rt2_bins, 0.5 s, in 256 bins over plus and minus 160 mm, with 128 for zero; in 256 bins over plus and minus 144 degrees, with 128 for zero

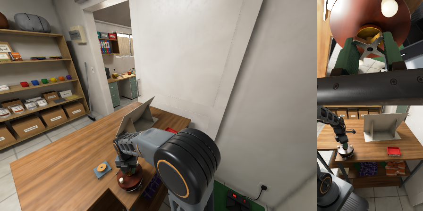R 414 115 960, 1 -1 -100, -42 -91 0, 40. Base. Camera 45 126 1511, 80 -39 -46, -44 -90 1

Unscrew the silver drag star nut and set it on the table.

0 128 128 128 128 128 184 187 128 128 128
